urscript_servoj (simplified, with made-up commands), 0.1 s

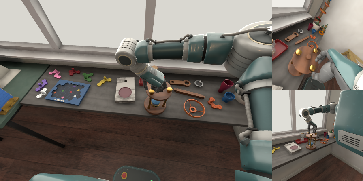R joints 101 11 -105 98 92 -112 170, 471 -5 223, 1 1 -100, 7 -100 -1, 38, tips 15 20 125, 24 73 125, 6 73 125, -10 40 64, -21 39 59. Torso joints 698. Base. Camera 128 12 651, 59 11 -80, 18 -98 0
servoj([1.7552, 0.1911, -1.8315, 1.7079, 1.6017, -1.9533, 2.9660])
rq_move(154)
set_thumb([0.015, 0.020, 0.125])
set_index([0.024, 0.073, 0.125])
set_middle([0.006, 0.073, 0.125])
set_ring([-0.010, 0.040, 0.064])
set_little([-0.021, 0.039, 0.059])
set_torso([0.698])
set_base([0.000, 0.000, 0.0000])

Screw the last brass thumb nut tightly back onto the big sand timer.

servoj([1.9245, 0.2620, -1.9100, 1.8651, 1.6135, -1.8519, 2.7982])
set_index([0.023, 0.073, 0.125])
set_ring([-0.010, 0.039, 0.066])
set_little([-0.021, 0.039, 0.060])
set_base([0.000, 0.000, 0.0002])
